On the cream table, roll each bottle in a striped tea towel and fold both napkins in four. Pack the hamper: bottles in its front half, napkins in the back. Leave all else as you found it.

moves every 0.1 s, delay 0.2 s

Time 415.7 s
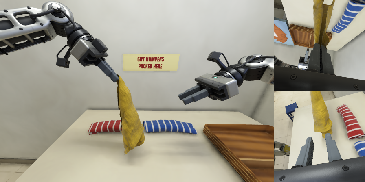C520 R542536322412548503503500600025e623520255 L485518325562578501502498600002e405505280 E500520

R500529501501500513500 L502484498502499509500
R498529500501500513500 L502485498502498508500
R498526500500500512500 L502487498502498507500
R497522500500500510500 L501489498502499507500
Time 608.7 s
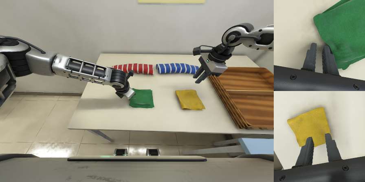C555 R578590330491600501504500600025e620518270 L487621325509597525577509437014e418538302 E500554

L498498499495486501500
L498499499494485501500
L498499499494486501500
L498498499495486501500
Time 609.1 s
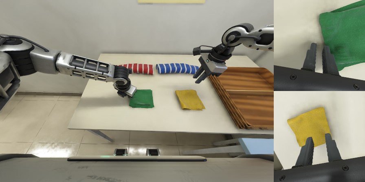C555 R578591330491600501504500600025e620518270 L487620325503598517589506455014e420538303 E500554

L498498498495486501500
L498497499494486501500
L498497499494486502500
L497496498495486502500
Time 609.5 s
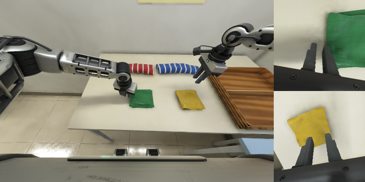C555 R578591330491600501504500600025e620518270 L486619324498600509597504474014e421539303 E500554

L495493498496487504500
L492488500497489507500
L490483500498493509500e508486504
L486478500499497511500e508481504
